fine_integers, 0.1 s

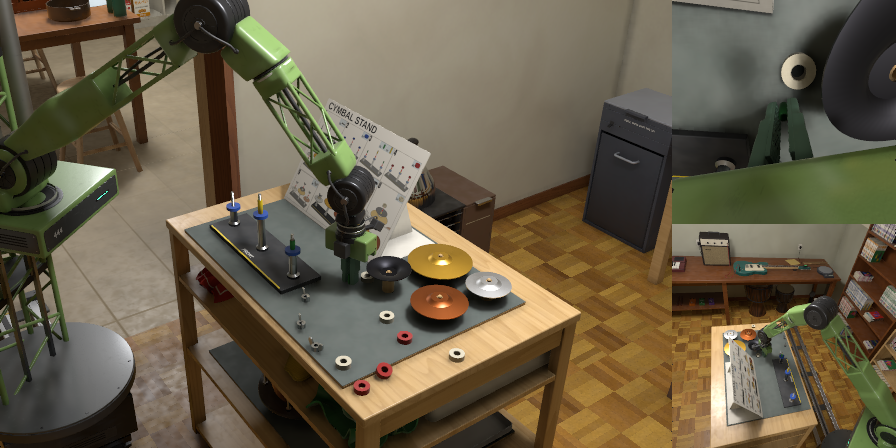R 918 -12 770, 0 0 -100, 95 -33 0, 11. Base. Camera 1316 -1473 1805, -25 83 -50, 96 29 0
91820,-1198,76993,25576,18236,60,1091,0,0,0

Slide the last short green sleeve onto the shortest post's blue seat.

91757,-1165,77492,25574,18235,64,696,-2,4,-1
